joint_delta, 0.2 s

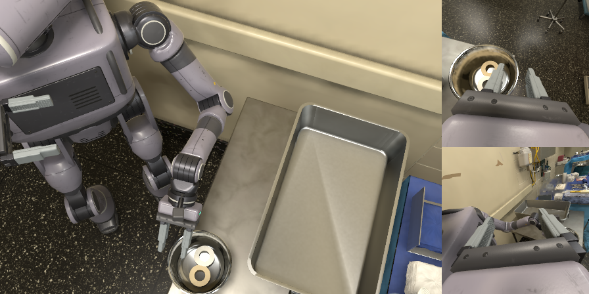R joints 59 31 -23 143 -95 61 24, 274 -16 444, 15 98 -11, 98 -16 -6, 94. L joints 25 24 -29 114 -144 70 1, 506 105 114, 60 -48 -64, -64 -77 -2, 47. Torso joints 381. Camera 749 127 1136, -39 17 -90, 41 91 -1

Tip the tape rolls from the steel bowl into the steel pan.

L483490485458484450481500
